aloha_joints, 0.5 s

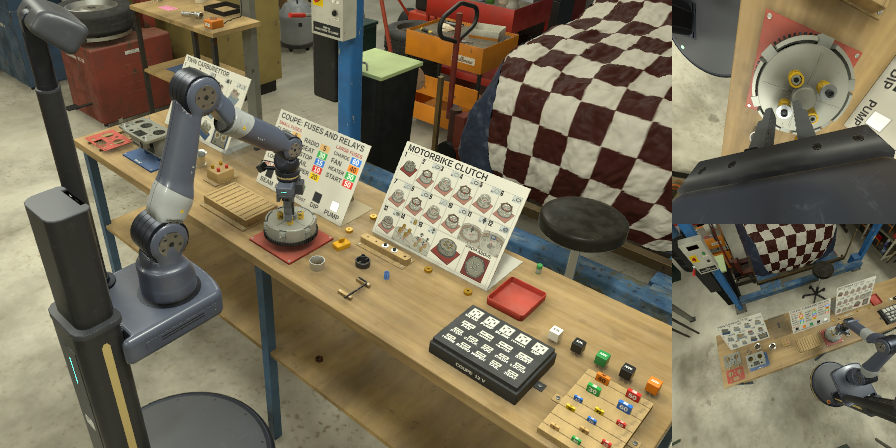R joints 4 28 97 0 54 -131, 463 -29 115, 0 1 -100, 81 59 1, 27. Torso joints 528. Base. Camera -565 -1216 1099, 60 58 -55, 70 -72 0
[0.076, 0.497, 1.693, 0.008, 0.948, -2.285, 0.25, 0.528, 0.000, 0.000, 0.000]

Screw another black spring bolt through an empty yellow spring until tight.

[0.076, 0.498, 1.692, 0.003, 0.952, -2.878, 0.00, 0.528, 0.000, 0.000, 0.000]
